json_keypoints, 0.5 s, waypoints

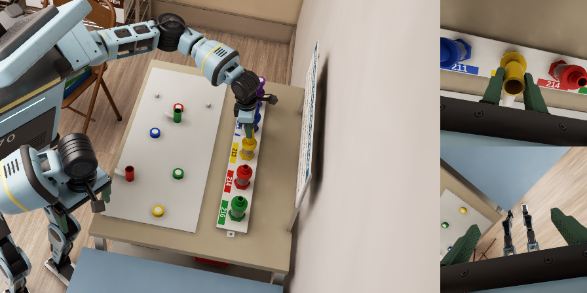R 495 -62 426, 0 0 -100, 0 -100 0, 110. L 449 644 140, 18 11 -98, 54 -84 0, 29. Base. Camera 1117 -453 1534, -38 53 -76, 73 68 11
{"right": {"points": [495.0, -62.0, 545.7, 495.0, 3.1, 425.8, 495.0, -126.9, 425.7]}, "left": {"points": [426.7, 630.1, 257.3, 461.9, 623.2, 140.2, 435.3, 664.3, 140.0]}, "base": [0.0, 0.0, 0.000]}

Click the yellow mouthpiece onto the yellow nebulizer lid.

{"right": {"points": [494.9, -62.1, 545.8, 494.9, 3.0, 425.9, 494.9, -127.0, 425.8]}, "left": {"points": [443.1, 640.1, 253.3, 464.3, 630.7, 134.1, 444.6, 663.1, 134.1]}, "base": [-0.2, 0.1, 0.000]}
